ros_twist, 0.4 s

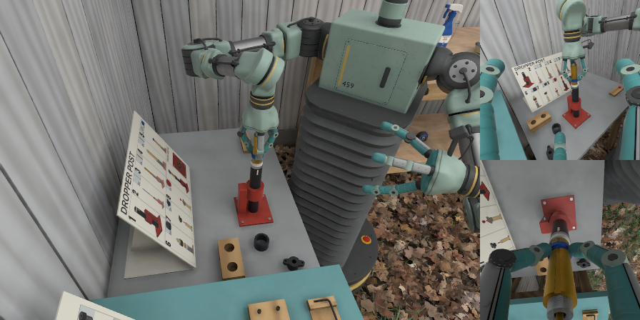R 425 -161 255, 0 0 -100, -10 99 0, 27, tips 0 -21 146, 18 11 146, -19 11 146. L 438 132 385, 13 -99 -7, -91 -15 39, 142, tips 0 82 147, 71 -41 147, -71 -41 147. Base. Camera 1009 160 799, -63 -41 -66, -56 83 3

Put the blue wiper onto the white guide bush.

right_twist: {linear: {x: -0.001, y: -0.001, z: -0.017}, angular: {x: 0.00, y: 0.00, z: 0.00}}
right_gripper: {position: 0.012}
right_thumb: {thumb_x: 0.000, thumb_y: 0.000, thumb_z: 0.000}
right_index: {index_x: 0.000, index_y: 0.000, index_z: 0.000}
right_middle: {middle_x: 0.000, middle_y: 0.000, middle_z: 0.000}
left_twist: {linear: {x: 0.000, y: 0.000, z: 0.000}, angular: {x: 0.00, y: 0.00, z: 0.00}}
left_gripper: {position: 0.142}
left_thumb: {thumb_x: 0.000, thumb_y: 0.000, thumb_z: 0.000}
left_index: {index_x: 0.000, index_y: 0.000, index_z: 0.000}
left_middle: {middle_x: 0.000, middle_y: 0.000, middle_z: 0.000}
cmd_vel: {linear: {x: 0.000, y: 0.000}, angular: {z: 0.000}}
